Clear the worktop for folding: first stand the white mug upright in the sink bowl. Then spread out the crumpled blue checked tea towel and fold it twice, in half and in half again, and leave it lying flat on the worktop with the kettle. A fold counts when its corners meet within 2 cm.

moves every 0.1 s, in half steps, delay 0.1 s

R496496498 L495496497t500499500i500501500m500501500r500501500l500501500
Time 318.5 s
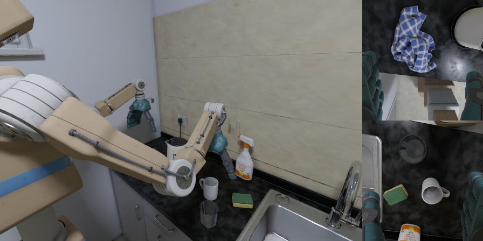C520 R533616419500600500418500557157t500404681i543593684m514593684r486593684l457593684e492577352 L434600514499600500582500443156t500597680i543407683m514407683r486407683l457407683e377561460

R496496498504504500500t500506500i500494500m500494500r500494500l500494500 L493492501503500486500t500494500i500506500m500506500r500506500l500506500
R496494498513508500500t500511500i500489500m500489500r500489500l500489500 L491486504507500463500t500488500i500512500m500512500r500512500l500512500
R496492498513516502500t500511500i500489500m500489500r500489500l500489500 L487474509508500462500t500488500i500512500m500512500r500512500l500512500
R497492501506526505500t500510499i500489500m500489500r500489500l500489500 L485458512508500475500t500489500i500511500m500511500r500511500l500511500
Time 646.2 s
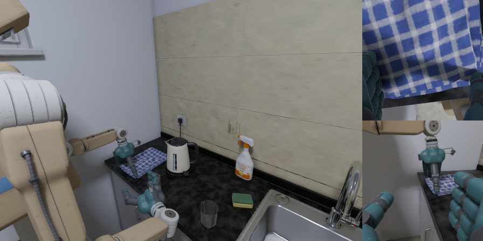C520 R445644423440503580580500560110t500431681i543566684m514566684r486566684l457566684e437605314 L406670502506599508561503420156t500606675i543406683m514406683r486406683l457406683e351595432

Lt500491505r500502501
Lt500490505
Lt500491504l500497500
Lt500492504l500498500
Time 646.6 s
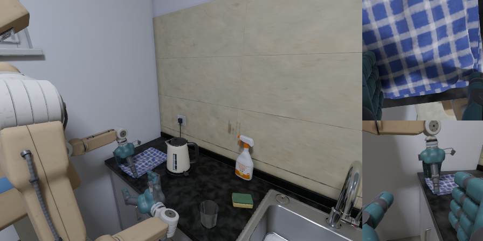C520 R445644423440503580580500560110t500431681i543566684m514566684r486566684l457566684e437605314 L406670502507599508561503420156t500599679i543406683m514406683r486406683l457406683e350595432

Lt500493503
Lt500493502l500499500
hold
hold
Lt500496502l500500501
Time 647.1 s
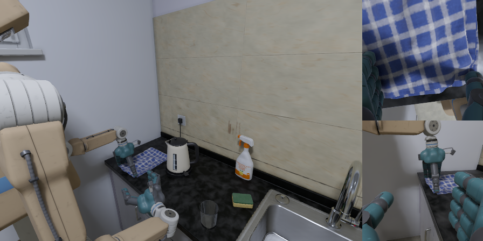C520 R445644424440503580580500560110t500431681i543566684m514566684r486566684l457566684e437605314 L406669502507599508561502420156t500594681i543406683m514406683r486406683l457406683e350595432

hold
Ll500501501
L496502498
L496496498t500497501
L495490497t500498501l500502501
L496482498
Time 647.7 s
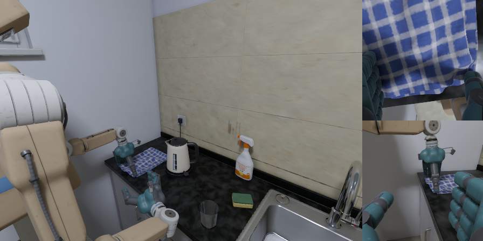C520 R445644424440503580580500560110t500431681i543566684m514566684r486566684l457566684e437605314 L406669502507599507561501420156t500592681i543407683m514407683r486407683l457407683e350595432

L499474497t500501499r500501500
L497472496t500502499l500501500
L497474496t500503499
L498474499
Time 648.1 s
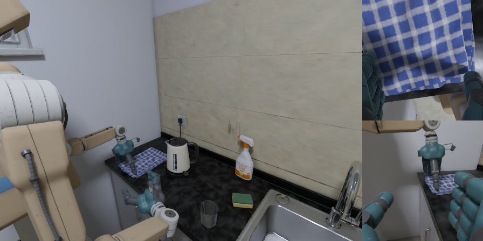C520 R445644424440503580580500560110t500431681i543566684m514566684r486566684l457566684e437605313 L406663501508599508561501421156t500593681i543408684m514408684r486408684l457408684e349596432

L498478499
L500482500
L498488499
hold
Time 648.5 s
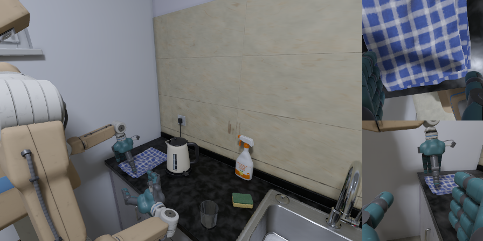C520 R445644424440503580580500560110t500431681i543566684m514566684r486566684l457566684e437605314 L406660502508599507561501421156t500595680i543408684m514408684r486408684l457408684e349595432

hold
L502498496500494500500t500499500i500501500m500501500r500501500l500501500
L504498493497486501500t500493500i500507500m500507500r500507500l500507500
L508498488497478501500t500488500i500512500m500512500r500512500l500512500
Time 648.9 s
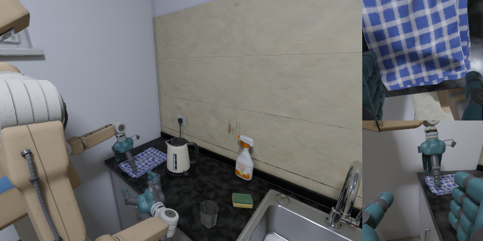C520 R445644424440503580580500560110t500431681i543566684m514566684r486566684l457566684e437605313 L406660501507600507565501424156t500594681i543410684m514410684r486410684l457410684e349595432

L513498484497472501500i500512500m500512500r500512500l500512500
L514498480496466500500t500490500i500511500m500511500r500511500l500511500
L514498482496464500500t500490499i500511500m500511500r500511500l500511500
L514498485497464501500t500490500i500511500m500511500r500511500l500511500
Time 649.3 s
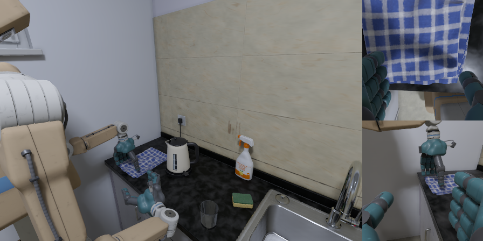C520 R445644424440503580580500560110t500431681i543566684m514566684r486566684l457566684e437605313 L409660498505600506582499442130t500581681i543425684m514425684r486425684l457425684e353595430

L515498483497464501500t500490500i500511500m500511500r500511500l500511500
L515500483496464500500t500490500i500511500m500511500r500511500l500511500
L514500482495464502500t500490500i500511500m500511500r500511500l500511500
L514498482495464502500t500490500i500511500m500511500r500511500l500511500
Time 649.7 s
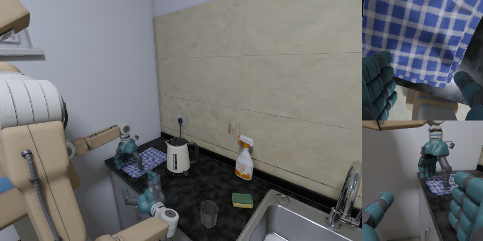C520 R445644424440503580580500560110t500431681i543566684m514566684r486566684l457566684e437605313 L413661494502600504595499468107t500570681i543438684m514438684r486438684l457438684e357594429

L514498482496464500500t500490500i500511500m500511500r500511500l500511500
L513498484496466500500t500490500i500511500m500511500r500511500l500511500
L514500482496466500500t500490500i500511500m500511500r500511500l500511500
L514500482496464500500t500490500i500505500m500505500r500505500l500505500
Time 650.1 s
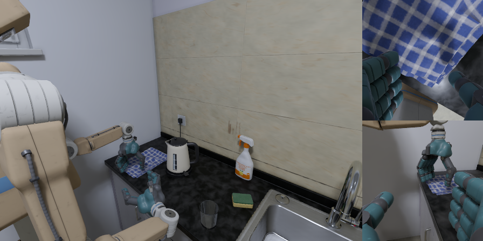C520 R445644424440503580580500560110t500431681i543566684m514566684r486566684l457566684e437605313 L416661491501600501600499495084t500560681i543451684m514451684r486451684l457451684e360594429

L514498482497464501500t500490500i500504500m500504500r500504500l500504500
L513498484497464501500t500501500i500501500m500501500r500501500l500501500
L513500484496464500500t500495499i500505499m500505499r500505499l500505499
L513498484496464500500t500499500i500501500m500501500r500501500l500501500
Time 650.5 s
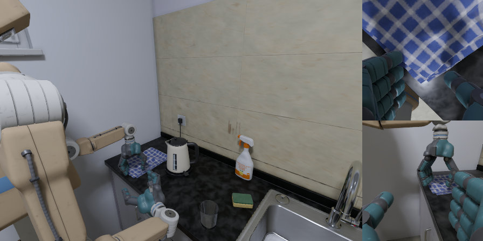C520 R445644423440503580580500560110t500431681i543566684m514566684r486566684l457566684e437605313 L419662487501600498597500523075t500555681i543454684m514454684r486454684l457454684e362593428

L513498484496464500500t500496500i500501500m500501500r500501500l500501500
L513498484496466500500t500495500
L510500485496470500500
L508506488497478501500i500502500m500502500r500502500l500502500
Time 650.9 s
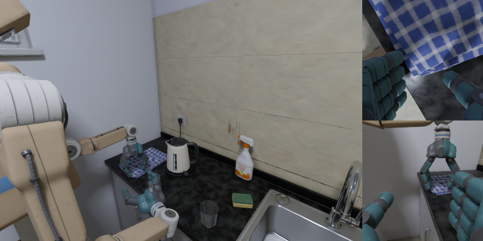C520 R445644424440503580580500560110t500431681i543566684m514566684r486566684l457566684e437605313 L423662484501600495588501548070t500551681i543455684m514455684r486455684l457455684e364592427

L505512491497486501500t500488498i500506499m500506499r500506499l500506499
L500514496500492500500t500497500i500501500m500501500r500501500l500501500
L498512499t500499500i500498500m500498500r500498500l500498500
L496506498t500503500
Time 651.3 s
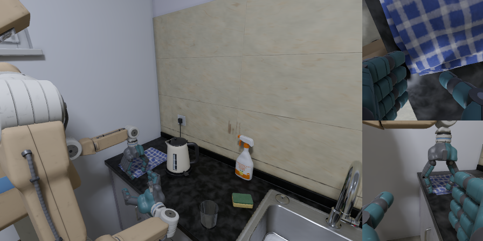C520 R445644424440503580580500560110t500431681i543566684m514566684r486566684l457566684e437605313 L423666483501600495584502554062t500546680i543458683m514458683r486458683l457458683e365592427

hold
hold
hold
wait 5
L497504501500504500500
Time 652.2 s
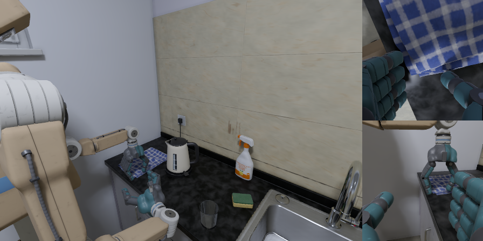C520 R445644424440503580580500560110t500431681i543566684m514566684r486566684l457566684e437605313 L423666483501600495584502554067t500548680i543455684m514455684r486455684l457455684e365592427

L497508501500506500500
L496510500498506499500
L496508500500506500500
L498508499500504500500
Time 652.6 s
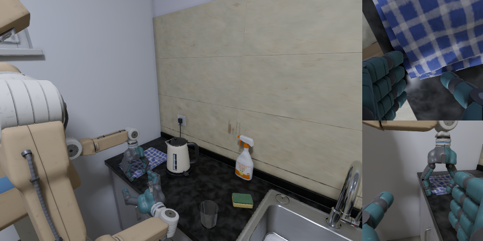C520 R445644424440503580580500560110t500431681i543566684m514566684r486566684l457566684e437605313 L423669484500600494586502550067t500548680i543455684m514455684r486455684l457455684e365592428

L501506498
L498504499
L496506498
hold
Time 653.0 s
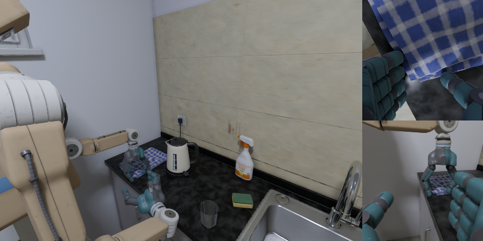C520 R445644423440503580580500560110t500431681i543566684m514566684r486566684l457566684e437604314 L423670484501600495587502550066t500547680i543455684m514455684r486455684l457455684e366591428

Lt500500501
L496506498t500496500i500502500m500502500r500502500l500502500
L498506499t500491499i500504499m500504499r500504499l500504499
L501506498497498501500t500482497i500508499m500508499r500508499l500508499
Lt500474493i500512498m500512498r500512498l500512498
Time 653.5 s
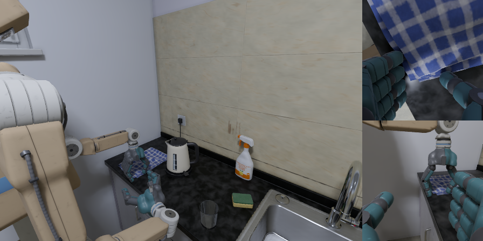C520 R445644423440503580580500560110t500431681i543566684m514566684r486566684l457566684e437605314 L424670484501600495587502550061t500544680i543457683m514457683r486457683l457457683e366591429

L497504496497498501500t500476494i500512499m500512499r500512499l500512499
L499504497t500484496i500510499m500510499r500510499l500510499
L501502498498498499500t500495500i500507500m500507500r500507500l500507500
L501502498t500503503
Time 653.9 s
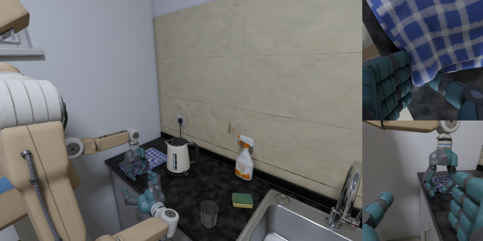C520 R445644423440503580580500560110t500431681i543566684m514566684r486566684l457566684e437605314 L424670484499600494586504552028t500522675i543468682m514468682r486468682l457468682e367590430

Lt500506504i500503501
Lt500506504m500502501r500502501l500502501
Lt500505503i500501501m500501501r500501501l500501501
Lt500505502
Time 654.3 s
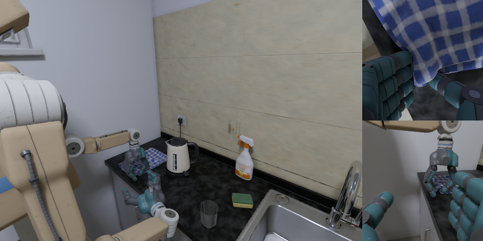C520 R445644423440503580580500560110t500431681i543566684m514566684r486566684l457566684e437605314 L424670484499600494585504552028t500525678i543471683m514471683r486471683l457471683e368590430

Lt500504502
L497504496499502497500i500501500m500501500r500501500l500501500
L490504493500502496500t500507501i500498500m500498500r500498500l500498500
L481502488500502496500t500507501i500499500m500499500r500499500l500499500
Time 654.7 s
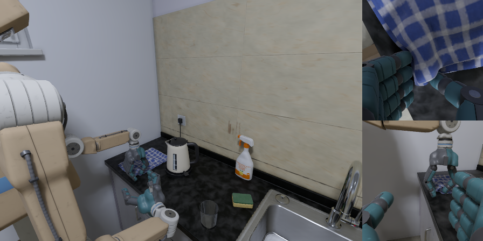C520 R445644424440503580580500560110t500431681i543566684m514566684r486566684l457566684e437605314 L424670484501600495586502551030t500527679i543471683m514471683r486471683l457471683e366591429

L478502486499502497500t500513502i500492501m500492501r500492501l500492501
L480504490499502497500t500507502i500497501m500497501r500497501l500497501
L484504492t500511502i500491501m500492501r500492501l500492501
L484504492498502499500t500507500i500495500m500497500r500497500l500497500
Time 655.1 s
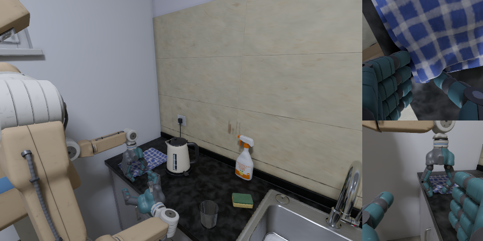C520 R445644423440503580580500560110t500431681i543566684m514566684r486566684l457566684e437605314 L422669483502600496587500550043t500536680i543468683m514468683r486468683l457468683e363593426

L484504492t500512500i500488500m500492500r500492500l500492500
L486504493t500517499i500483500m500488500r500488500l500488500
L489504495t500518499i500480500
Lt500516499i500482499
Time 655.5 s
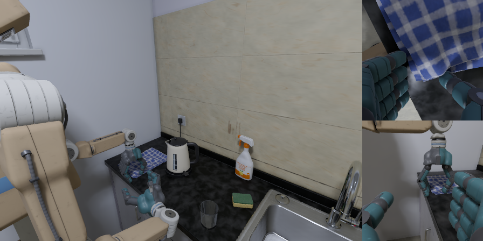C520 R445644423440503580580500560110t500431681i543566684m514566684r486566684l457566684e437605314 L420669482502600496587500549068t500550680i543456683m514456683r486456683l457456683e362594424

L493498496t500510499i500485499
L493492496498500499500t500499500
L495484497t500494500
L496476498t500493501i500498500
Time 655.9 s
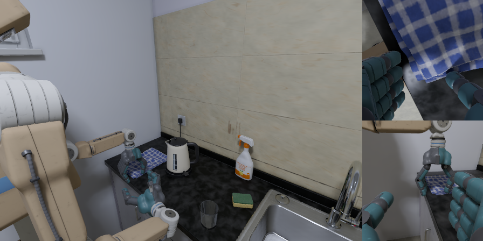C520 R445644424440503580580500560110t500431681i543566684m514566684r486566684l457566684e437605314 L419668482502600495587501549079t500556680i543451683m514451683r486451683l457451683e362595424

L499476497i500501500
L499476497
L498480499i500501500m500501500r500501500l500501500
L498484499
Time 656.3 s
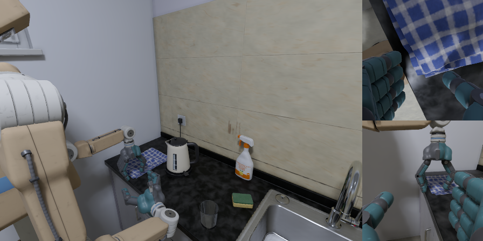C520 R445644423440503580580500560110t500431681i543566684m514566684r486566684l457566684e437605313 L419664481502600495587501549073t500551680i543453683m514453683r486453683l457453683e362595424

hold
hold
hold
R498496499 L498496499
Re502508501 L498494499e504504506
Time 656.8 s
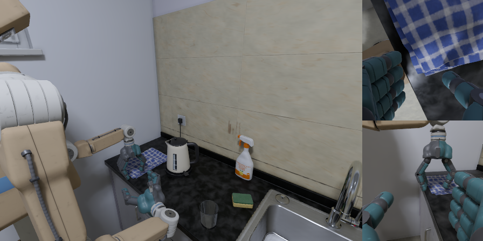C520 R445644424440503580580500560110t500431681i543566684m514566684r486566684l457566684e437605313 L419663481502600495587501549072t500551680i543453683m514453683r486453683l457453683e362595424

Re499516497 Le504512506
R496496498e498524495 L496496498e504520506
R498494499e497528492 Le504526506
Re497534492 Le504530509
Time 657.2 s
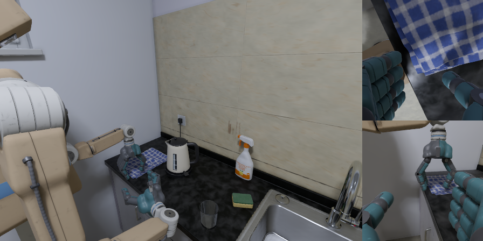C520 R445644424440504580580500560110t500431681i543566684m514566684r486566684l457566684e436609311 L419663481502600495587501549072t500551680i543453683m514453683r486453683l457453683e362600424

Re497536492 Le506532510
Re499538493 Le506532510
Re499538493 Le506532510
Re500536496 Le505530512
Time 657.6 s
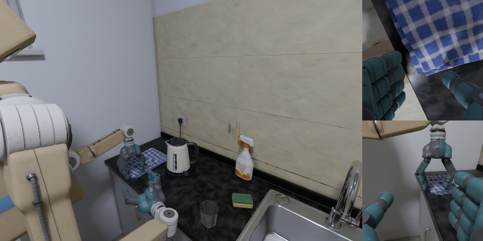C520 R445644424440504580580500560110t500431681i543566684m514566684r486566684l457566684e435617309 L419663481502600495587501549072t500551680i543453683m514453683r486453683l457453683e362608424

R496498498e502532496 L498498499e505526512
Re503526499 Le505520512
R497498501e504520502 Le504514509
Re504514505 L498498499
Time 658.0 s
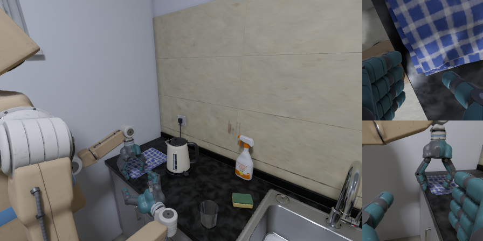C520 R445644423440504580580500560110t500431681i543566684m514566684r486566684l457566684e434623307 L419663481502600495587501549072t500551680i543453683m514453683r486453683l457453683e363613425

hold
hold
L497498501
R495502506499496497500 L500498504502504501500
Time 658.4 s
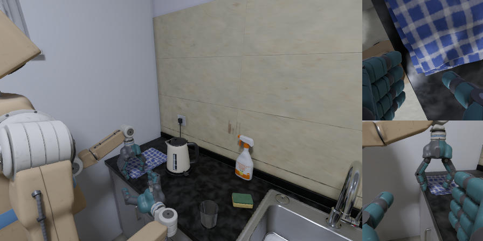C520 R445644424440503580580500560110t500431681i543566684m514566684r486566684l457566684e434624307 L419663481502600495587501549072t500551680i543453683m514453683r486453683l457453683e363614426

R492504516497490496500 L503494511503510504500
R488508528496484495500 L507492522504520505500
R486512536495480493500 L512488533506528505500
R483512538495478493500 L514486539506532505500
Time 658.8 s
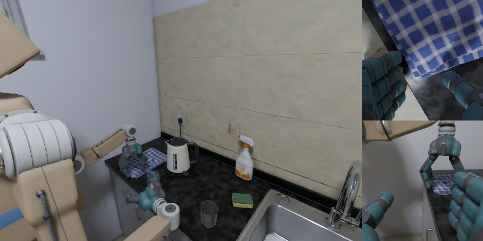C520 R443646429432508573573499568110t500431681i543566684m514566684r486566684l457566684e438625316 L421662486498600498593502536072t500551680i543453683m514453683r486453683l457453683e366611429

R483510538495478493500 L513484540508532506500
R481510537496478491500 L513484540510532507500
R480510535496480491500 L514484539508534506500
R478510534495482493500 L515488537508534506500
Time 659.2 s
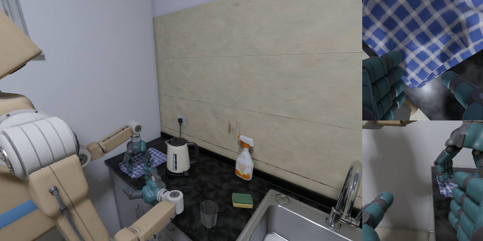C520 R439650438421514560561498580110t500431681i543566684m514566684r486566684l457566684e444624331 L425659496493600504599506511072t500551680i543453683m514453683r486453683l457453683e371606436

R476508535495484493500 L518490536510534507500
R476508535495484493500 L518492534510534507500
R474508534496486494500 L522494532508532506500
R472508533496488494500 L523498530509532505500
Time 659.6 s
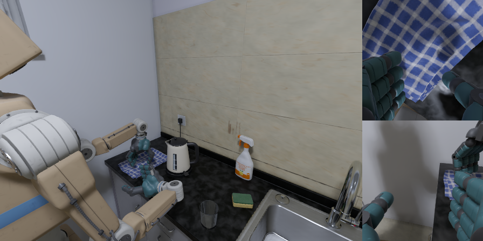C520 R434652445415519550550498586110t500431681i543566684m514566684r486566684l457566684e446622344 L429658504489599512598512486072t500551680i543453683m514453683r486453683l457453683e376600439

R473508531496488494500 L524500528509534505500
R471506530498488495500 L525504526508534506500
R471506530497490496500 L528506525508532506500
R471506530497490496500 L528508525511532505500
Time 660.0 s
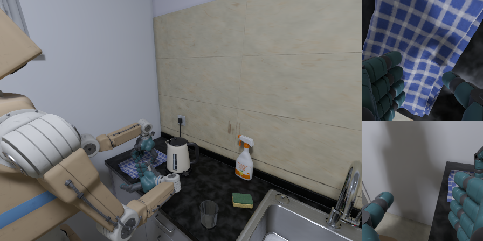C520 R427655453412523541542499591110t500431681i543566684m514566684r486566684l457566684e446619355 L436660511489597520590519462072t500551680i543453683m514453683r486453683l457453683e381595442

R471506530498490495500 L528506525511534505500
R469506529498490495500 L526506524508532506500
R470506527496492495500 L523504521507528504500
R477504524497494496500 L515502514505522503500
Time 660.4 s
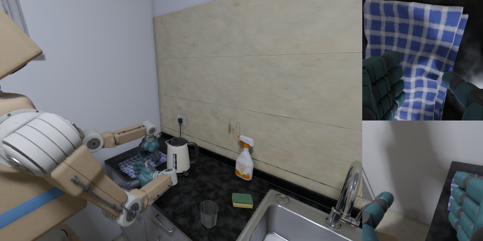C520 R421657460409526534535500594110t500431681i543566684m514566684r486566684l457566684e447614365 L442662517490595529578525442072t500551680i543453683m514453683r486453683l457453683e385589444

R482502518499494497500 L508500506504514502500
R489500508 L502498501
L499496497503502499500
hold
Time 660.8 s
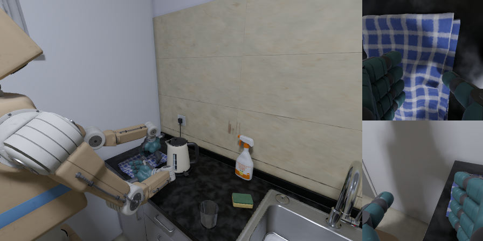C520 R419658463409527531532500595110t500431681i543566684m514566684r486566684l457566684e447612370 L443663519491595531573527438072t500551680i543453683m514453683r486453683l457453683e386588445

hold
hold
hold
L496496494
hold
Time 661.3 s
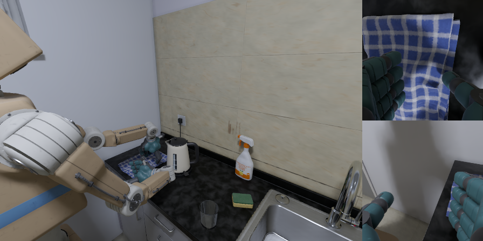C520 R419658463409527531532500595110t500431681i543566684m514566684r486566684l457566684e447612370 L443663519491595531573527438072t500551680i543453683m514453683r486453683l457453683e386588444

L496494494
hold
hold
hold
R503500499 L497502496
